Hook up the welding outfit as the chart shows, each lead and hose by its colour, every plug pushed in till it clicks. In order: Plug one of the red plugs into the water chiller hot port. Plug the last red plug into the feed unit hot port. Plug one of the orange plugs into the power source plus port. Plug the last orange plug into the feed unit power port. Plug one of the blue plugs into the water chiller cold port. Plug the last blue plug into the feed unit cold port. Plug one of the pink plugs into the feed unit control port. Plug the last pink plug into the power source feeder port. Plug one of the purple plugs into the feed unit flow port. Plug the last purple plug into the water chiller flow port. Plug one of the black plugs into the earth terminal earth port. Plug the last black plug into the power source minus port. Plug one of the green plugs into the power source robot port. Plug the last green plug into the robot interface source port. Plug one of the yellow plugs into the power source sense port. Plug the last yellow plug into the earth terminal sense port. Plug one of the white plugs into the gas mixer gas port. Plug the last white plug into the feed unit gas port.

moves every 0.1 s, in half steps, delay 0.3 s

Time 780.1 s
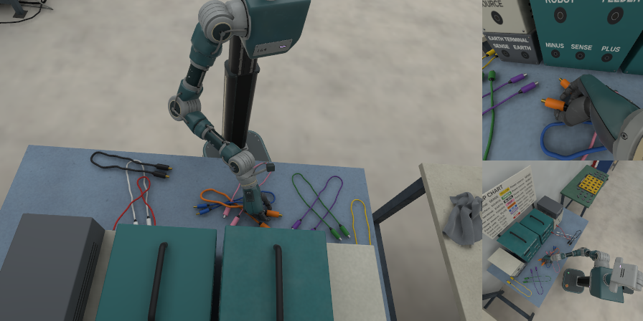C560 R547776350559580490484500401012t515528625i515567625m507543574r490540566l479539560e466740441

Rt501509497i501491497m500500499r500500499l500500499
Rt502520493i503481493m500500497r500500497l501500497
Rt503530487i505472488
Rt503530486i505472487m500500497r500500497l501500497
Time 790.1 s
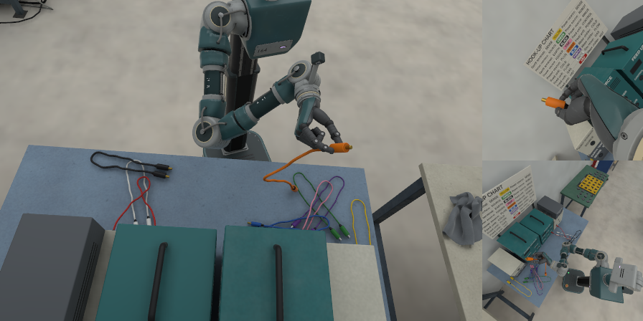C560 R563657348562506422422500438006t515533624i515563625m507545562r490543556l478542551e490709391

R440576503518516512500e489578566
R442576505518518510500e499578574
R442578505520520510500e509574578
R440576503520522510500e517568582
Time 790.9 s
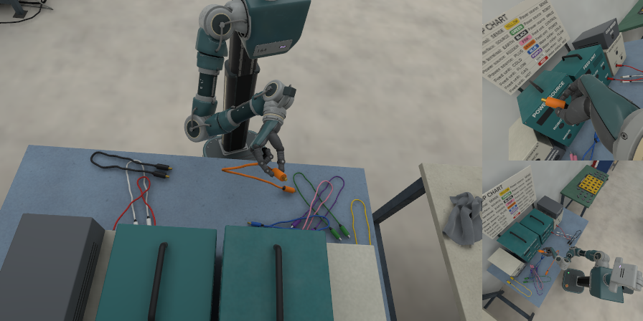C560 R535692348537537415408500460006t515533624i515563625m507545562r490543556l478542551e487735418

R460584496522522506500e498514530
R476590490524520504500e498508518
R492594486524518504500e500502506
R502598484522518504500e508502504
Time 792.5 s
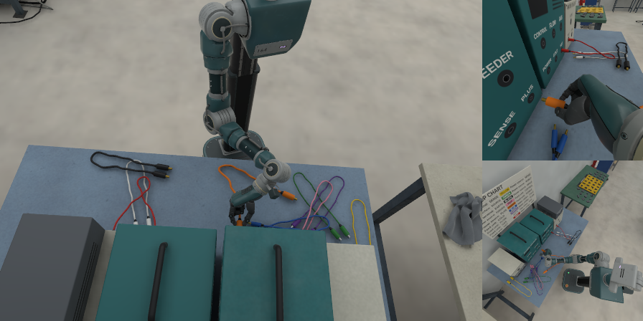C560 R520762333498580441400500504006t516533624i515563625m507545562r490543556l478542551e500740426

hold
hold
hold
hold
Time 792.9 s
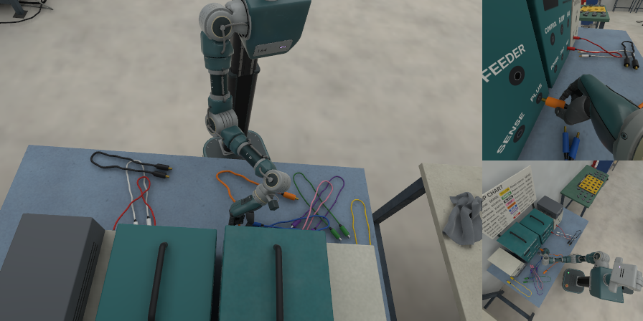C560 R520765328498581441400500504006t516533624i515563625m507545562r490543556l478542551e501739424

hold
hold
R500498500
Rt504531486i506468484
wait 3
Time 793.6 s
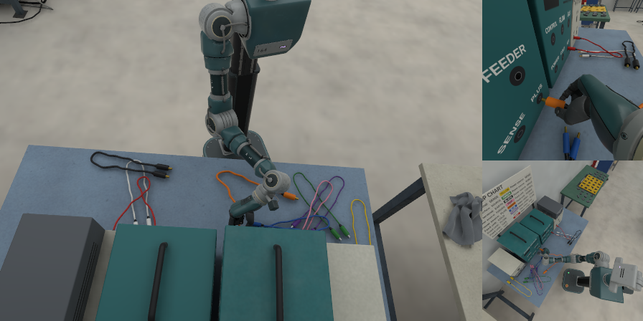C560 R519764328498581441400500504006t516533624i516563625m507545562r490543556l478542551e501739424

R500500502502502500500
R498502500504504500500
R498502498504504500500
R500502496502504500500
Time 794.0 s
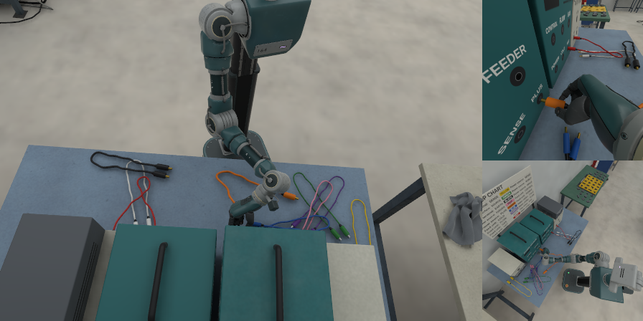C560 R519765328498581441400500504006t515533624i516563625m507545562r490543556l478542551e501739423

hold
hold
hold
R498498500
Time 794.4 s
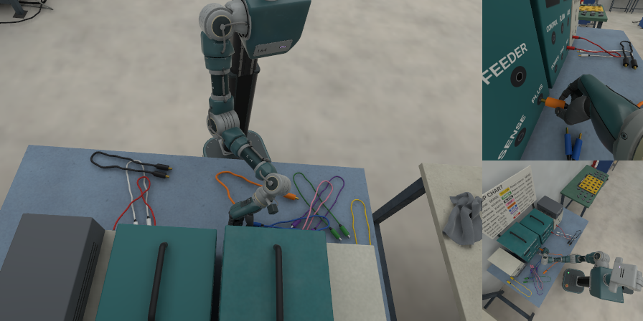C560 R519765327496582443400500507006t515533624i516563625m507545562r490543556l478542551e503738422

R496498498
R498498496
R500498494
R500498494
R502498494t507531486
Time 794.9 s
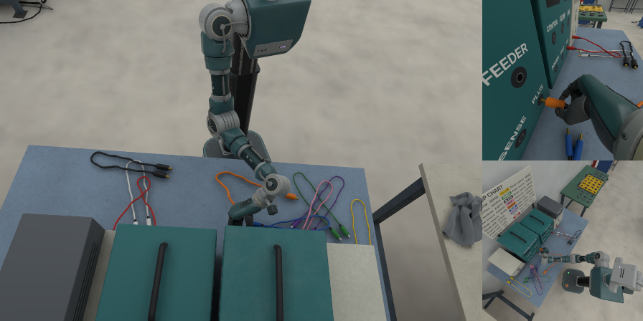C560 R518765326496582443400500507006t515533624i516563625m507545562r490543556l478542551e503738422

hold
hold
hold
R500498500
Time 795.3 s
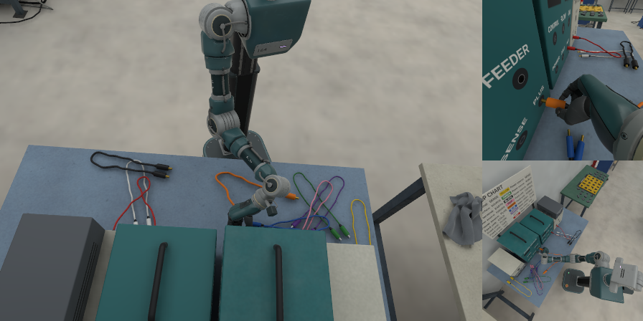C560 R518765325496582443400500507005t514534624i516563625m507545562r490543556l478542551e503737421

R500498504
R500500506
R502498510
hold
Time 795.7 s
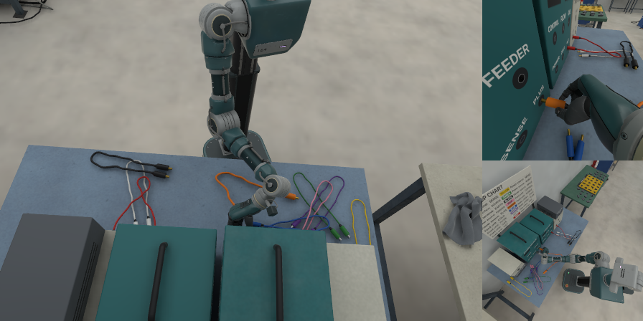C560 R518765326496582443400500507006t515533624i516563625m507545562r490543556l478542551e503737421

hold
hold
hold
R502500502
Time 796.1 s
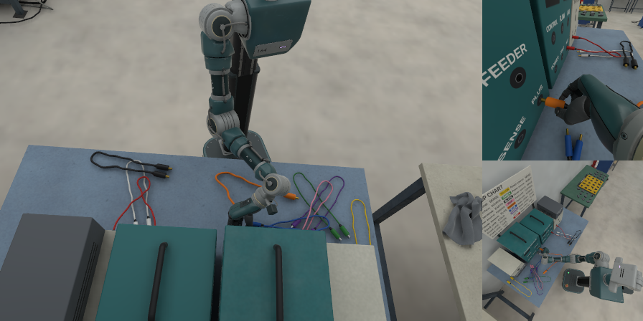C560 R518765327496582443400500507006t516533624i517563625m507545562r490543556l478542551e503738422

R504498500
R504498496
R504498496
R502498496
R500496496
hold
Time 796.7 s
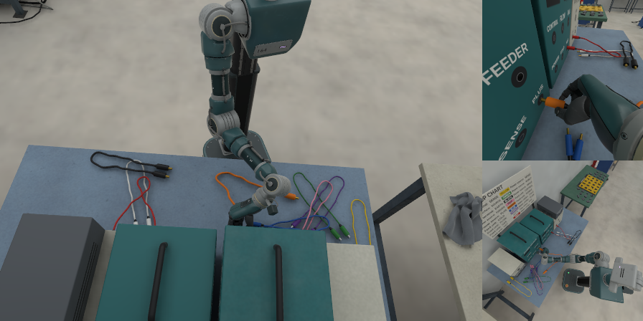C560 R519766326496582443400500507006t516533624i517563625m507545562r490543556l478542551e503737421

hold
hold
R502498500
R502498498
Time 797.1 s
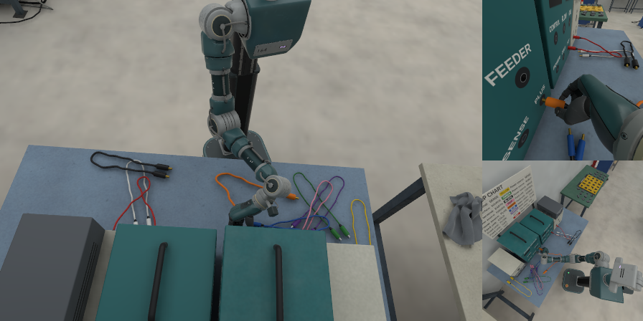C560 R519765325496582443400500507006t516533624i516563625m507545562r490543556l478542551e503737421

R502498494
R502498492
R502498490
R504498490
R504498490
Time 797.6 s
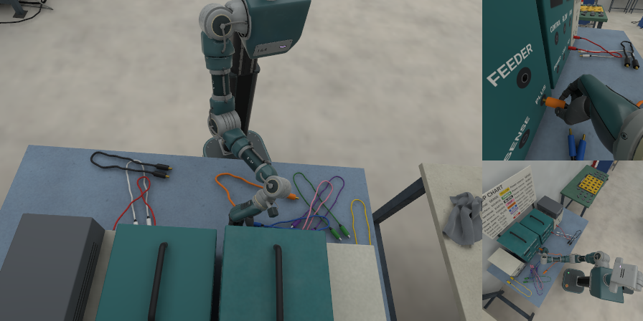C560 R519765324496582443400500507006t515533624i516563625m507545562r490543556l478542551e504737420

R504496488
R504498486
R504498486
R504498486t509531486i506468484
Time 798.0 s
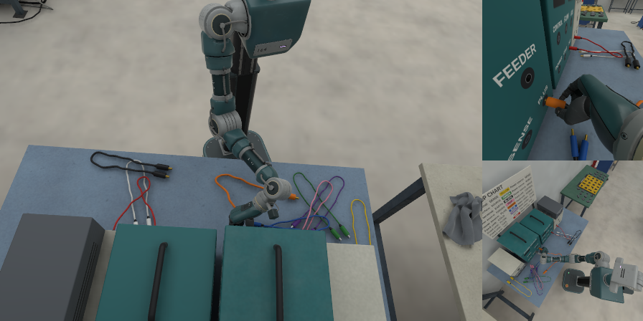C560 R519765323496582443400500507005t514534624i516563625m507545562r490543556l478542551e505736419

R506498484
hold
Rt505532485i506468485
hold
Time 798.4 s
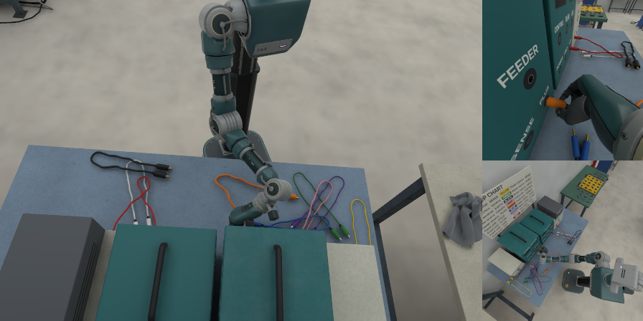C560 R519765323496582444400500508005t513534624i515563625m507545562r490543556l478542551e505735418

hold
hold
R504498500
R504498508t505524490i504475490
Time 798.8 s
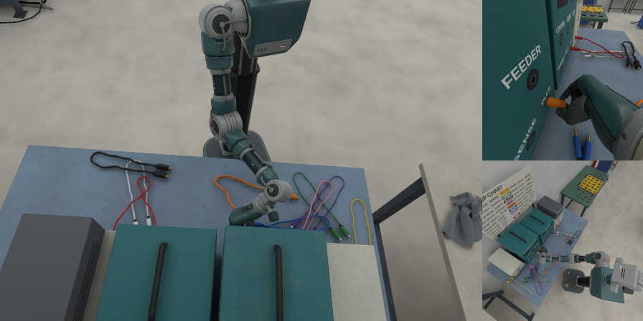C560 R519765322496582443400500508005t512534623i515563625m507545562r490543556l478542551e505735418

R504498508t501509498i501491498
Rt499500500i500501500
Rt499499500i500501500
Rt499498499i500501499
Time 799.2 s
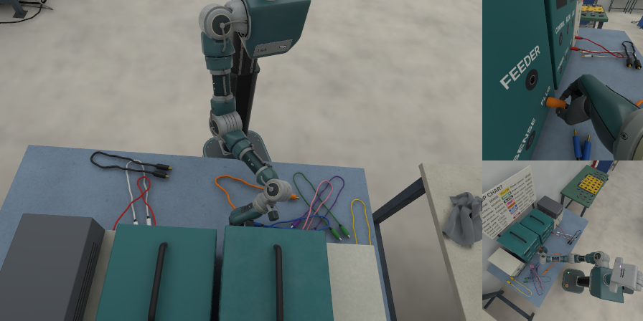C560 R519765322496582443400500507005t513534624i515564625m507545562r490543556l478542551e505735418

Rt499498500i500501500
Rt500493500i500504500m500500502r500499501l500499501
Rt501491501i500507500m500499506r500499502l500500503
Rt502492501m500498507r500498506l501498505
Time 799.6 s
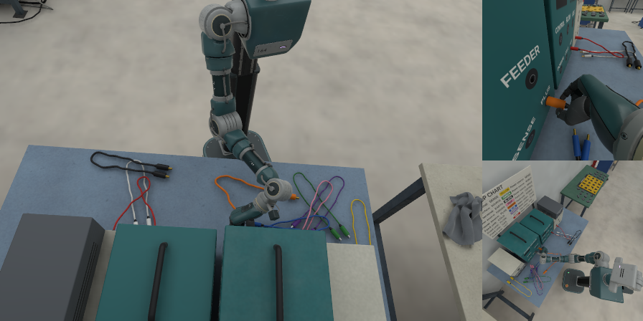C560 R519765322496582443400500507010t512532623i515567625m507545562r490543556l478542551e505736419

Ri500502500m499499507r500499504l500499503
R500496504i500498500m499500506l501498504
R500488510t501499500r500498503
R502476518r500498503l501499503e490502502
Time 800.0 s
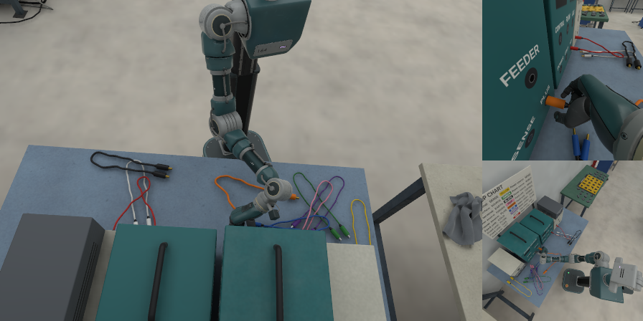C560 R520765322496582443400500507021t514523624i515574625m507543569r490541560l478540555e505736419

R502466526r500499503
R502460532
R503460542r500501501
R505460554500498500500r500501501
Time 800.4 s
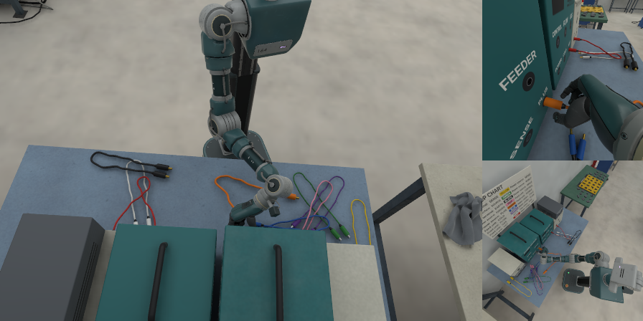C560 R520762325496582443400500507021t515522625i515572625m506543573r490539564l479539559e504736420

R505460566r500501501
R503462574500498502500
R503462578500498502500e482516532
R503464576500498500500e492516536
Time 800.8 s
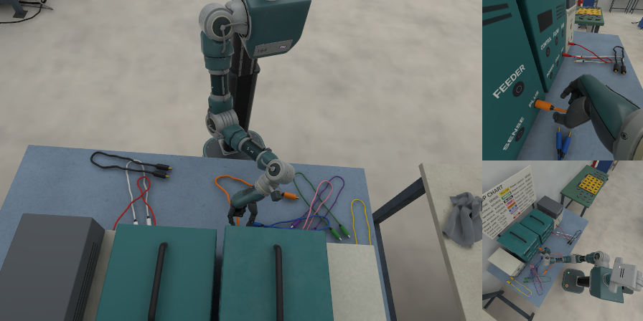C560 R520752336497582443400501506021t515522625i515572625m506543573r490540565l479539559e501740426

R503468568500498500500e511518544
R505474554500498500500e525516546
R504486532e520508528
Re508502510
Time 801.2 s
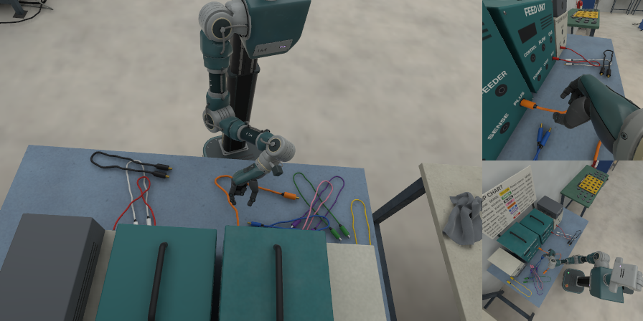C560 R520745351498582443400501504021t515522625i515572625m506543573r490540566l479539559e500744434

R500500502
hold
R502498504500498500500
R508500508500490500500
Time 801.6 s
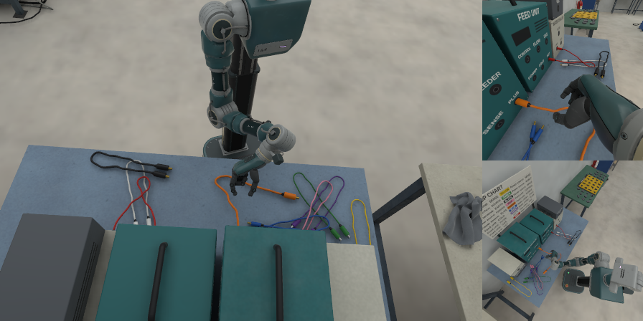C560 R520743355498582443400500504021t515522625i515572625m506543573r490540566l479539559e502745438

R514504512500480502500
R520506516500472502500
R522506516498468500500
R522506518498464500500
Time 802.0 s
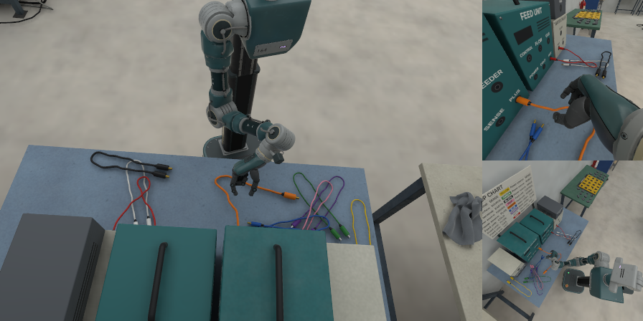C560 R522743356502582443400500496021t515522625i515572625m506543573r490540566l479539559e501745440

R524508518498462500500
R524508518498462500500e454502521
R524508518500464500500e454500517
R524508518500464500500e454500515
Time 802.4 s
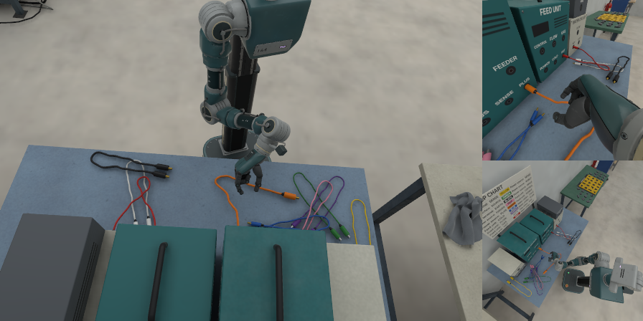C560 R527745359516582445404500471021t515522625i515572625m506543573r490540566l479539559e493747445

R526506518498464498500
R524506518498462498500
R524508518500462500500
R524508518500464500500
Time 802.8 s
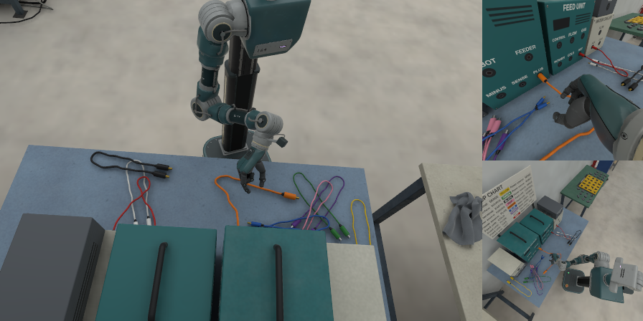C560 R532747363529581450413500450021t515522625i515572625m506543573r490540566l479539559e486747448

R524508518500464498500e450488503
R524506516498464498500e446486499
R524506516498462500500
R524506518500462500500
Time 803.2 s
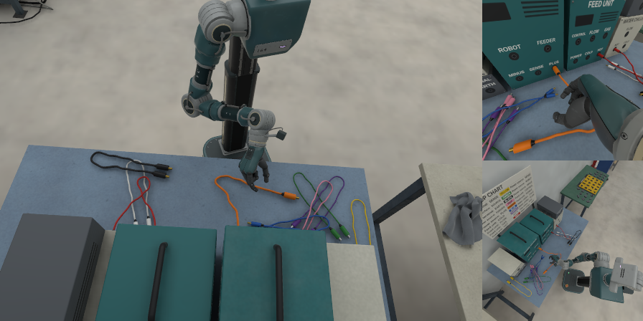C560 R538749367543581460432500426021t515522625i515572625m506543573r490540566l479539559e475745451

R526508516500464498500
R526508514500464498500
R528512514500466500500
R534524508498472500500e476486484
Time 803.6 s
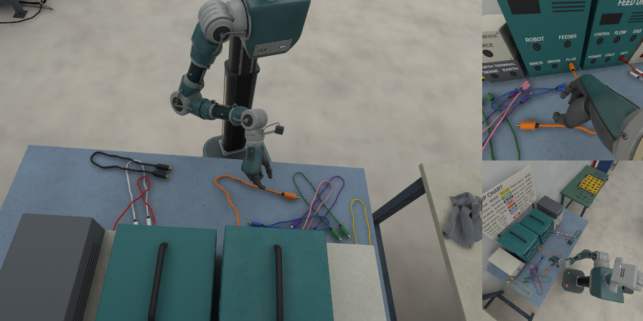C560 R543750370552581471452500412021t515522625i515572625m506543573r490540566l479539559e467743450

R540538502498480498500
R540548498500488498500
R538548496
R524530498
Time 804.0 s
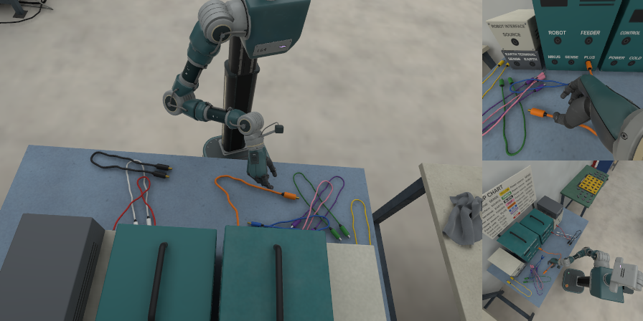C560 R549754372557580483473499404021t515522625i515572625m506543573r490540566l479539559e461740447

hold
hold
hold
R508508498
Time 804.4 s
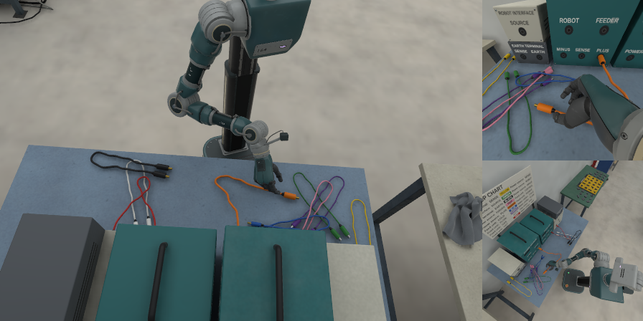C560 R556762371558580486476500403021t515522625i515572625m506543573r490540566l479539559e465742447

R516520496
R524530494500500502500
R524536494
R526536494
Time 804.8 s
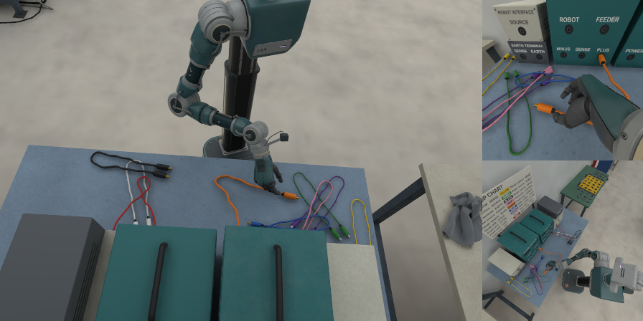C560 R556763371558580485476500403021t515522625i515572625m506543573r490540566l479539559e465742447

R522534496
R520528496e516504494
R516522498
R514516498
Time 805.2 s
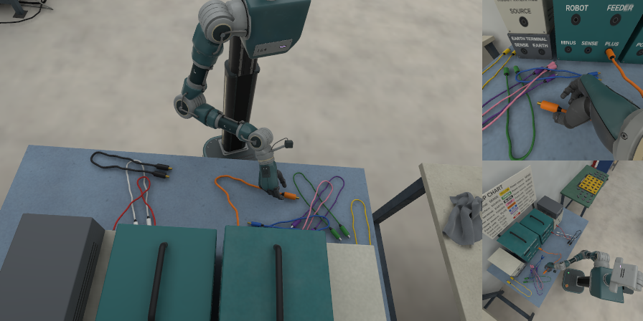C560 R562772369558580486476500403021t515522625i515572625m506543573r490540566l479539559e472744448

R510510500
R506506500
hold
hold
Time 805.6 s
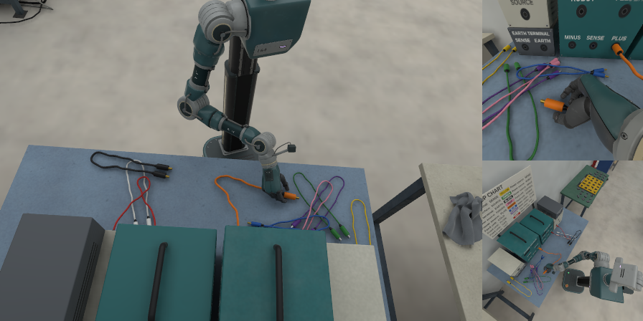C560 R565776368558580486476500403021t515522625i515572625m506543573r490540566l479539559e474745447

Rt500503500i500497500
Rt500506500i500495500
Ri500495500
Rt500505500i500495500
Rt500505500i500495500
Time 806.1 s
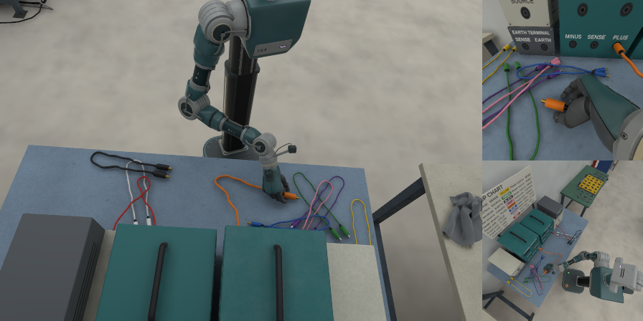C560 R565776368558580486476500403017t515525625i515570625m506543573r490540566l479539559e475745447

Rt500505500i500495500
Rt500505500i500494500
Rt501506498i501493498
Rt502519493i503481493m500500498r500500498l500501498
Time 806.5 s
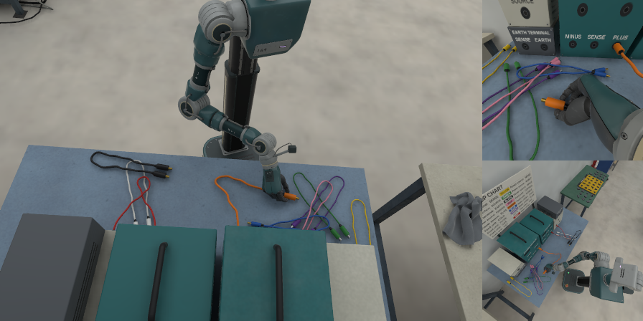C560 R565776368558580486476500403009t515530625i515565626m506543574r490540566l479539559e475745447

Rt504531486i506470486m500500497r500500497l501500497
Rt504534484i506468484m500500497r500500497l501500497
Ri507467484m500500497r500500497l501501497
Rm500500497r500500497l500500498
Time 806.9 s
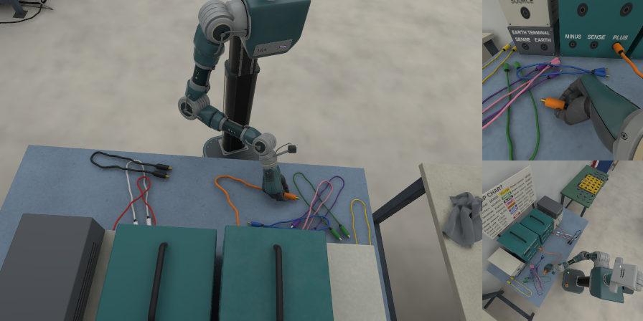C560 R565776368558580486476500403007t515532624i515562625m506543573r490540564l479539558e475745447

Rm500500497r500500497l500500498
Rm500500497r500500497l500500498
R500498502
R500488502m500500497r500501498l500501498
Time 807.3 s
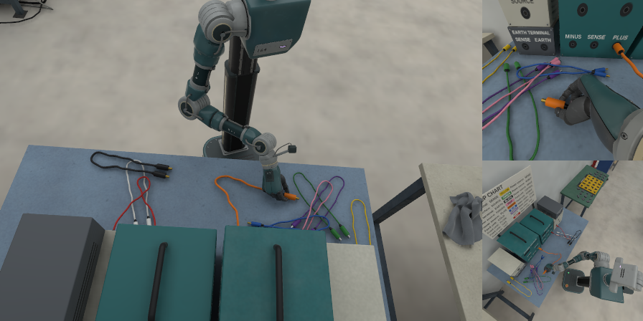C560 R565776368558580486476500403005t515533624i515562625m506544569r490540560l479539555e475745447

R500474502
R502454502m500500497l500501499
R502436504m500501498r499501499l500501499
R498418502500504500500e504496478
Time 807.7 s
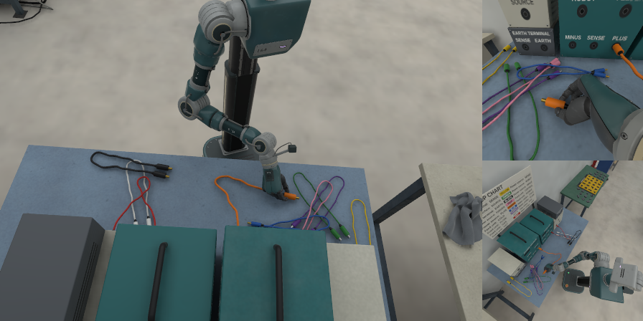C560 R565773368558580486476500403005t515533624i515562625m506544565r491541557l479540552e474745447

R494408500500512500500e514498476
R486404500500522500500t503532485r500501499l500501500e530502482
R480408498500530502500e542504487
R468418494500534502500e544504487
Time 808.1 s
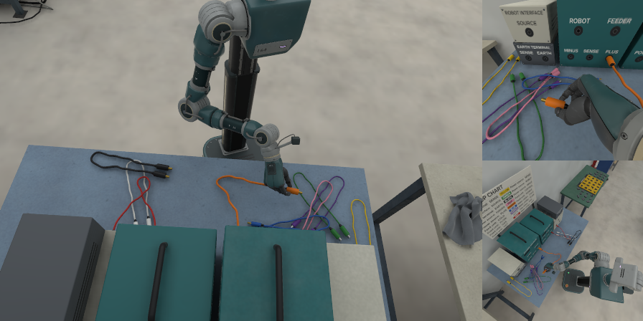C560 R564760368558580484474500404006t515533624i515562625m506545563r490542557l478541551e475744444

R456432487500536500500e538502486
R440452477500538500500e524502488
R426468471502540502500e510498490
R418478467502540502500e500496490
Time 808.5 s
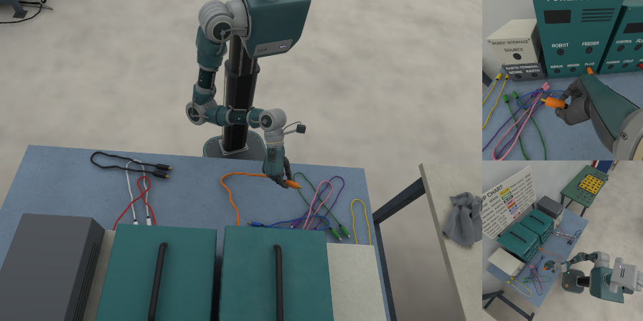C560 R558742366553580472454500411006t515533624i515562625m506545563r490542556l478542551e482745441

R416482467500538502500e496496490
R416486465500538502500e496498488
R414486465500540502500e498496484
R414492469500540502500e494496488
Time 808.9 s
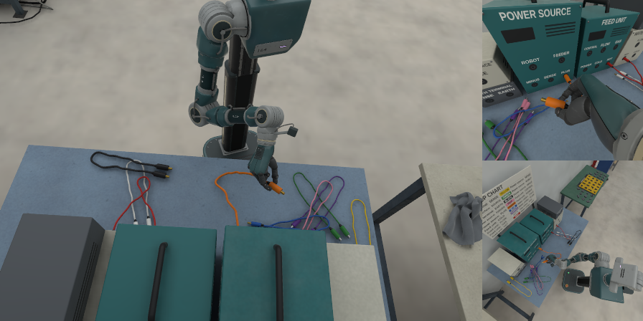C560 R540735358541581458428500430006t515533624i515562625m506545563r490542556l478542551e485744439

R412502473502538502500e490496492
R408514479502538502500e486498502
R406524483502538500500e482500508
R406532487502540502500e482500512
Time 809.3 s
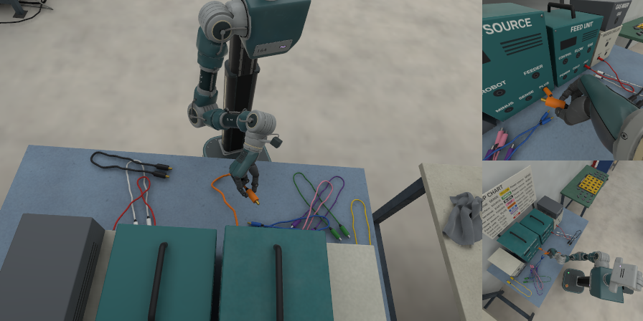C560 R523734351529581449413500450006t515533624i515562625m506545563r490542556l478542551e484744437

R408536487502538502500e486500510
R420544487502536502500e492502508
R434552485502534500500e498502504
R460566482500530500500e510502502
